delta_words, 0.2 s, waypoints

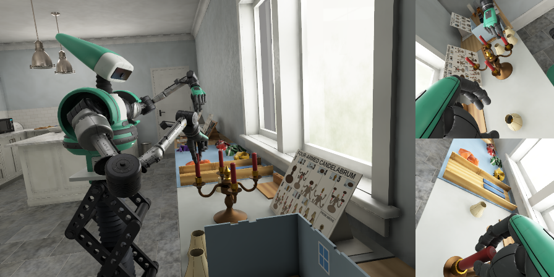R -69 257 1090, 2 100 8, 23 -9 97, 12, tips 15 32 124, 24 58 126, 6 61 125, -10 43 56, -22 42 51. L -68 73 1553, 0 100 0, -32 0 95, 41, tips 15 -19 124, 24 -75 126, 6 -75 125, -10 -40 66, -21 -39 60. Base. Camera 538, -1 16 99, 100 8 0

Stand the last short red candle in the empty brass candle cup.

R down 2 away 1 close 12t500509497i499494499m500496498r500500500l500500500 L right 0 open 1t500500500i500500500m500500500r500500499l500500500 B500500500
